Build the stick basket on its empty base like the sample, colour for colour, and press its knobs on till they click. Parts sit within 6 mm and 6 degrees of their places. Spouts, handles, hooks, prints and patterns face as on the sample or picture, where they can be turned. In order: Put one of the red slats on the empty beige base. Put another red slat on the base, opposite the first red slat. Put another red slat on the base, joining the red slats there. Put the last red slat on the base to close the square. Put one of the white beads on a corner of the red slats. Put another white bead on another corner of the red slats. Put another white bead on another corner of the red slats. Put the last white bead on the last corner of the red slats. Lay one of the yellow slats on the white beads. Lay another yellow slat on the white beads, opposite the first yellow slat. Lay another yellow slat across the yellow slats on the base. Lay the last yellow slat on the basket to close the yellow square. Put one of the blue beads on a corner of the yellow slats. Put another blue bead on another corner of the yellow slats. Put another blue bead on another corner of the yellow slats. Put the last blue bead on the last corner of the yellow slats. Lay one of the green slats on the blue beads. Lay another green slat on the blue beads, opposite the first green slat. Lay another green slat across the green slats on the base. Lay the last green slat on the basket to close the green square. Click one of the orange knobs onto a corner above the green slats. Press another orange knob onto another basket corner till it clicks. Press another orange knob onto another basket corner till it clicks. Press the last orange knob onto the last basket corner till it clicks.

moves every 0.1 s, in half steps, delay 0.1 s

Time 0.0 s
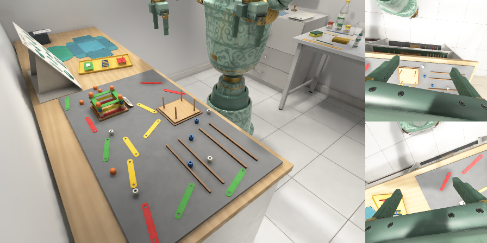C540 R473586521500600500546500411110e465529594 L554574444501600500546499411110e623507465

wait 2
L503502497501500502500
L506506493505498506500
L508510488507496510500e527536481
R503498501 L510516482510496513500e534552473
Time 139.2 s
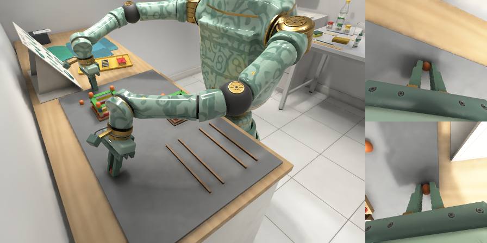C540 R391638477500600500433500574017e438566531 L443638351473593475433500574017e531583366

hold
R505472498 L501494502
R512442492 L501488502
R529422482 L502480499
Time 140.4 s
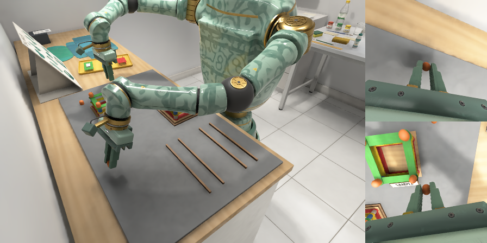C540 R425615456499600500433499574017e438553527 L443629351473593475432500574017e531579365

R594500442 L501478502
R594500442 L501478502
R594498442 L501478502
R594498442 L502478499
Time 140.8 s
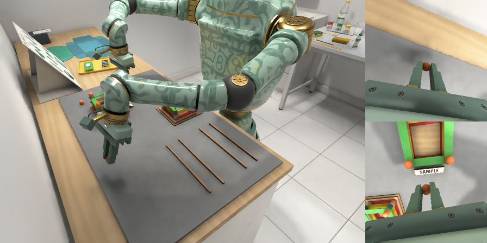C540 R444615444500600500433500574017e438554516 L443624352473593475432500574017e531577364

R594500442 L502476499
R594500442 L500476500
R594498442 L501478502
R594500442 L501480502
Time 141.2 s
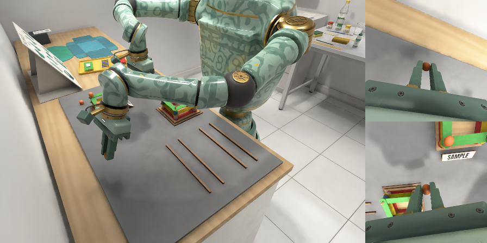C540 R464615431500600500433499574017e440554499 L443620351473593475432500574017e530574364

R594502442 L503478501
R591504443 L503478501
R585504446 L500478500
R570510457 L500482500
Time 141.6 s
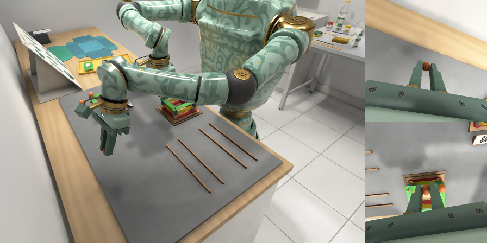C540 R483616419500600501433499574017e447556481 L443615351473593475432500574017e530572364

R552514470 L501488502
R528510485 L501492502
R510502493
hold
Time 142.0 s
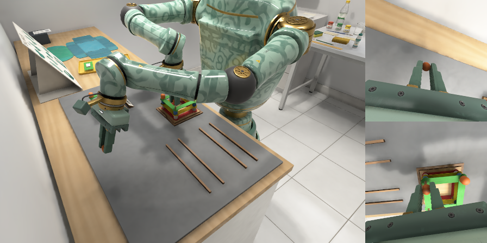C540 R491618415500600500433500574017e450558475 L443614351473593475432500574017e530571364

hold
R498508501498500501500
R497518499
R499520498
R502518499
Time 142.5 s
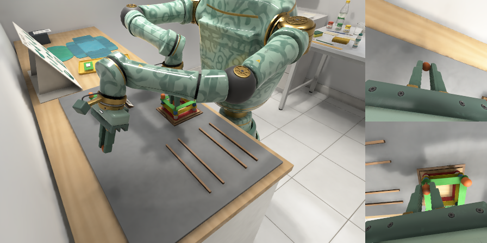C540 R490620414500600499433500574017e450560475 L443614351473593475432500574017e530571364

R500516500
R500514500
R500510500
R500510500
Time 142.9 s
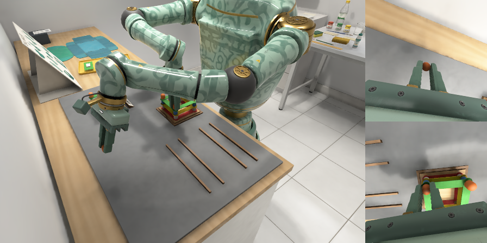C540 R490623414500600499433500574017e450561475 L443613352473593475432500574017e530571364

R501512502
R501510502
R501504502 L500500500
R501500502500500500513
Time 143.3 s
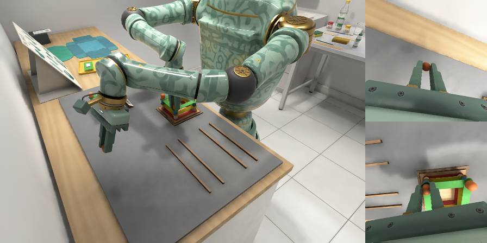C540 R490623414500600499433500574017e450561475 L444614352473593475432500574017e530571364

R501498502
hold
hold
hold
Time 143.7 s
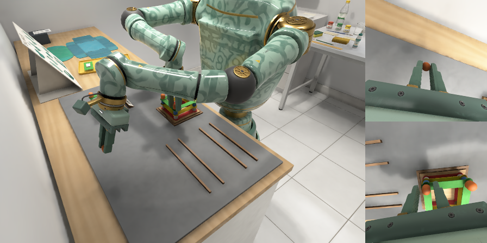C540 R490623414500600499433501574030e450561475 L443614351473593475432500574017e530571364

R500500500
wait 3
R503476501
R503456501502500499470
R503464501
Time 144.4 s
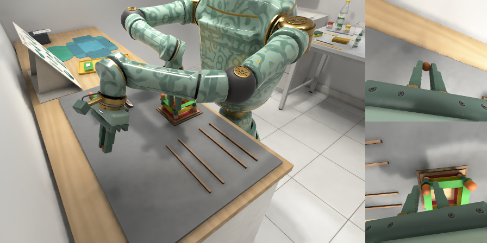C540 R490620414500600499433500574030e450558475 L443614351473593475432500574017e530571364

hold
hold
hold
R501508502
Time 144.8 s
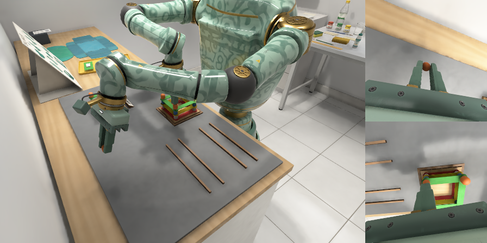C540 R490617414500600500433500574000e450557475 L443614351473593475432500574017e530571364

R501516502
R500518500
R500518500
hold
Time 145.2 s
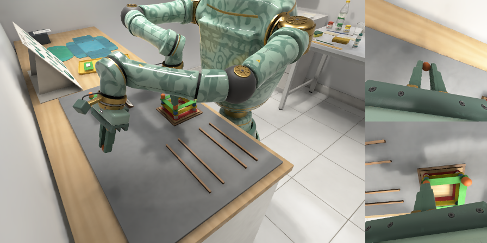C540 R491619414500600500433500574000e450558475 L444613352473593475432500574017e530571364

R500516500
R500500500
R500484500
R500482500
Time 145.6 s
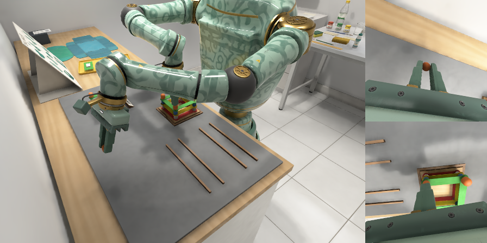C540 R490618414500600500433500574000e450558475 L443614351473593475432500574017e530572364

hold
hold
hold
R478486505497500503532
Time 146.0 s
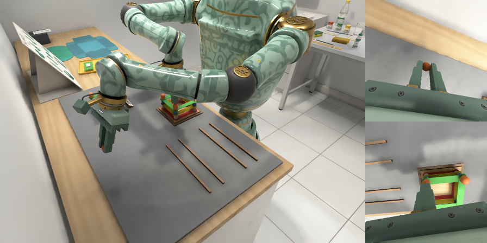C540 R490617414500600500433500574000e450557475 L443614351473593475432500574017e530571364

R452474515495500504500
R424474526494500505500
R405482532494500507500 L502500505500498500500
R395488535494500507500 L521500521500482500500e508494490
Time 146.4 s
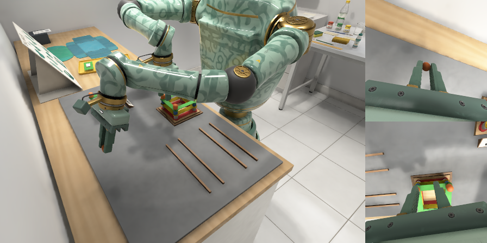C540 R476612419496600496433501574032e445553486 L444614352473593475432500573017e530572364

R395492535494500507500 L541500543500464500500
R395496535493500510500 L560498565499452498500
R395498535493500510500 L571498579501444497500
R395498535494500507500 L577500586501442497500
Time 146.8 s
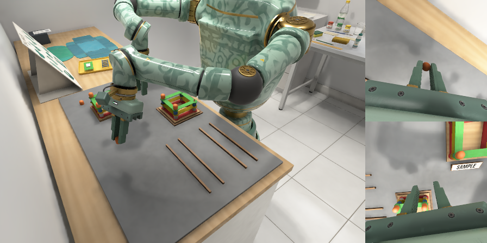C540 R453611426491599491432501574032e440552501 L455614364481593467412499548017e534569360

R393498536494502507500 L577500588501442497500
R394498533493500510500 L578500590501442497500
R395498535493500510500 L579500591501440497500
R395498535493500508500 L581502591501440497500
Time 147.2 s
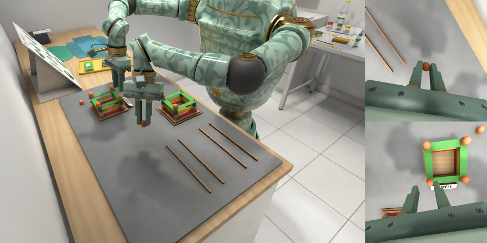C540 R430611433486598486433500574032e438553513 L471614382496593463400499508017e532560361

R393500536494500507500 L581502591501440497500
R395500535495500509500 L581502591501440497500
R395500535493502510500 L579502591501442497500
R397506534493502510500 L579504591501442497500
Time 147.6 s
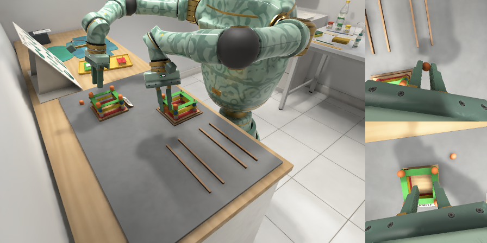C540 R408611440481596482433500574032e437555520 L487614401511593464406499467017e528546368

R399518533493500508500 L577504592501440497500
R413540526493500508500 L575506591501440497500e480470538
R432560520493500510500 L570510587502442499500
R459566512495500509500 L560514574502446499500
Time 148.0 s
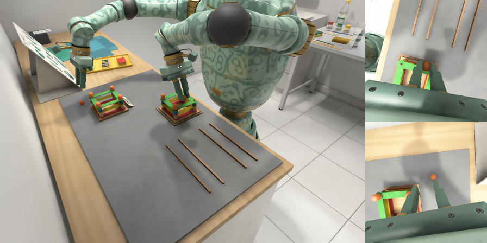C540 R389619446476594477433500574032e437561522 L502616420525593472428499431017e523539376

R480558505494500507500 L547516555502452499500
R496534500 L528510531502468499500
hold
hold
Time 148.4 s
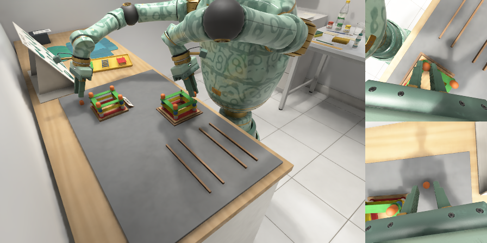C540 R386627447473593475433500574032e437566523 L509618427531593480446500416017e522538379

hold
R502500499
hold
hold
R502500499
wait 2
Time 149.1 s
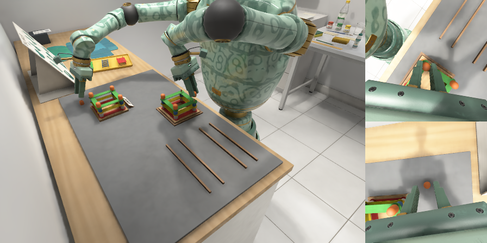C540 R386627447473593475433500574032e437566523 L509618427531593480446500416017e522538379

R502498499
hold
R499506498 L501504502
R499520498499500503500 L503512501
R499532498 L503518501
R500538500 L503518501
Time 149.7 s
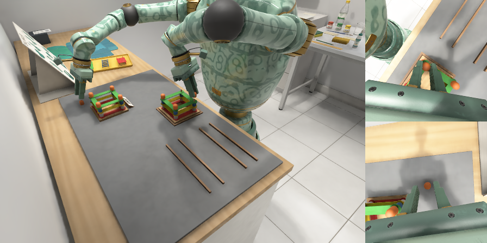C540 R386630446472593475433500574032e437568522 L509620427531593480446500416017e521540379

R500536500 L501514502
R500524500 L500510500
R502510499 L500506500
hold
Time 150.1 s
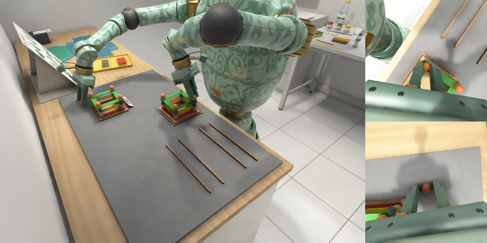C540 R386637446472593475433500574032e438571521 L509623427531593480446500416017e521542379

R501500502
R501500502500500500476 L500500500500500500513
hold
hold
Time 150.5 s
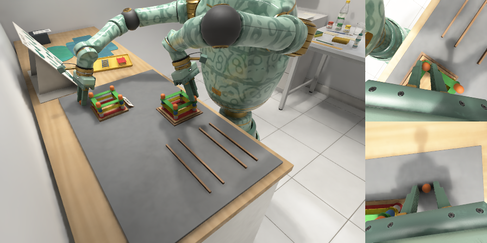C540 R386637446472593475433500574019e438571521 L509623427531593480446500416030e521542379

L503498501
L503496501501500502500
L503478501508500512500
L502462499514500522500
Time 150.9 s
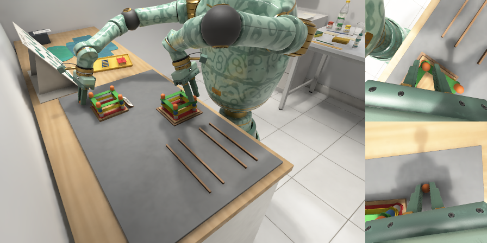C540 R386637446472593475433500574017e438571521 L509623427530593480446500416030e522541377

L502472499518500529500
L500492500518500529500
L500502500520500528500
L500502500517500527500e538532449
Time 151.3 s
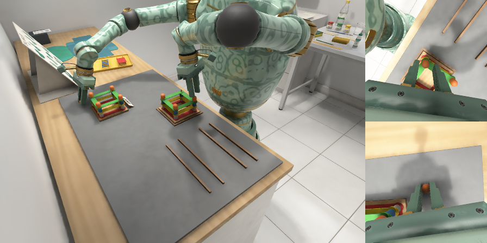C540 R386637446472593475433500574017e438571521 L509618427510599493446500416030e531541366

L502500499510500517500
hold
hold
L501500502500500500470
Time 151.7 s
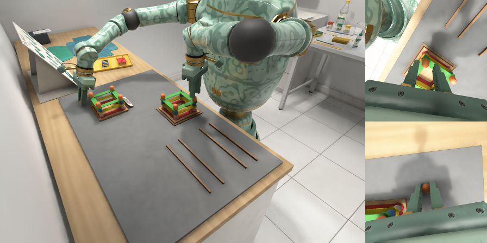C540 R386637446472593475433500574017e437571521 L509618427500600500446500416030e534544362

hold
hold
hold
L500500500
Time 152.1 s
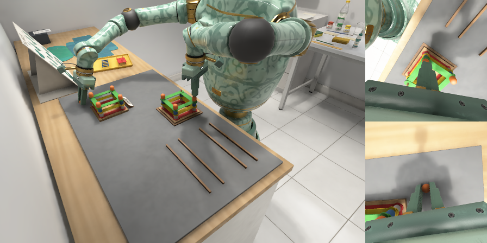C540 R386637446472593475433500574017e437571521 L509619427500600500446500416000e534544362

L500508500
L500516500
L501518502
L501518502
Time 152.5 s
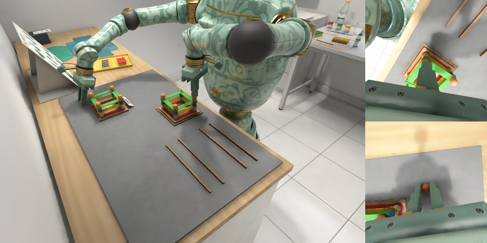C540 R386637446472593475433500574017e438571521 L509620427500600500446500416000e534546362

L501518502
L501514502
L501500502
L503486501
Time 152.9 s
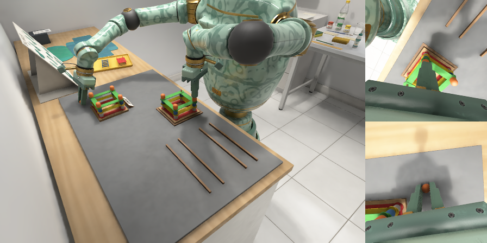C540 R386637446472593475433500574017e438571521 L509620427500600500446500416000e534545362

L503482501
hold
hold
hold
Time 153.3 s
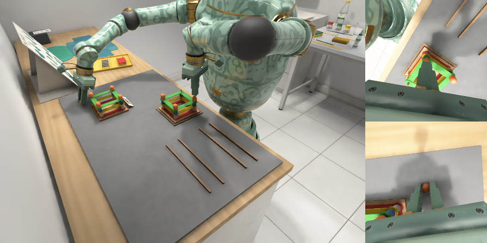C540 R386637446472593475433500574017e437571521 L509618427500600500446500416000e534544362

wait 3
R500496500 L500500500
hold
R501498502
hold
hold
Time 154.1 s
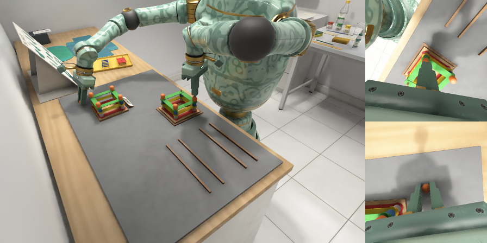C540 R386637446472593475433500574017e438571521 L509618427500600500446500416000e534544362

R504470500 L495492498500500500532
R511440499500498500500 L489486496
R532416498500484500500 L481484491
R556412497499466498500 L473486488500502500500
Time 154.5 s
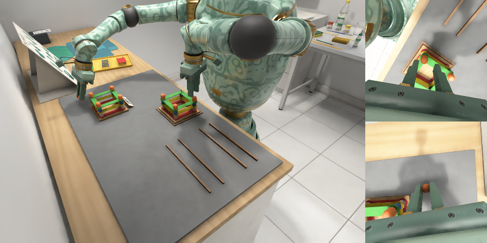C540 R389626446473592473430500571017e437566524 L506616426500600500446500416032e535543362

R578422497499454498500 L468488484
R595438496501450497500 L468490484
R608456497502448499500 L469492481
R617470497502448499500 L471494480500502500500
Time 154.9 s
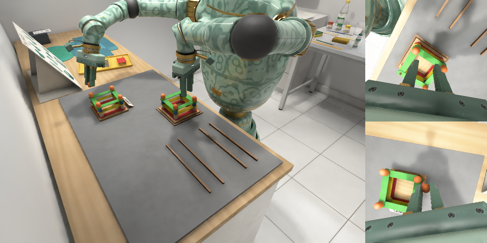C540 R408613445483592466410499543017e438559533 L500614422500600500445500416032e535543362

R620484498499446498500 L472496478
R620492498499446498500 L475496474
R620498498501448497500 L483494468
R624498496501448497500e501492502 L492494464
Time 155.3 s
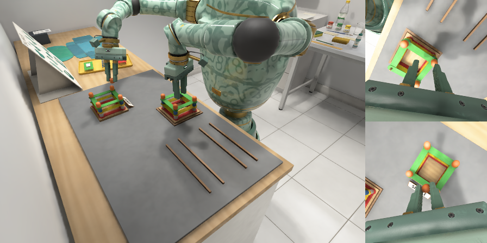C540 R432610445497593462400499507017e440558538 L494613417501600500444500417032e537544360

R624500498499446498500 L503496463501502502500
R623500499499446498500 L511498466
R622500502501446497500 L516498468
R622502502502446499500 L519498469
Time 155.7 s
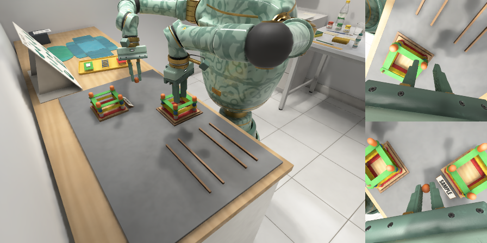C540 R458610445511593464405499469017e439557536 L496613409500600500443500417032e543545355

R623504501500446500500 L523498468
R621506500499448498500 L523500470
R617510501499448498500 L525500473500502500500
R608516501499448498500e493500437 L524500476
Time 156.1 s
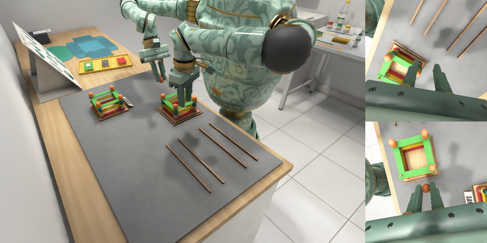C540 R482612445523593471423499436017e438558526 L501613403500600500443500418032e550546351

R585524503499450498500 L518502481
R561528503501456497500 L512506488
R532520503502474499500
R512508501500490500500
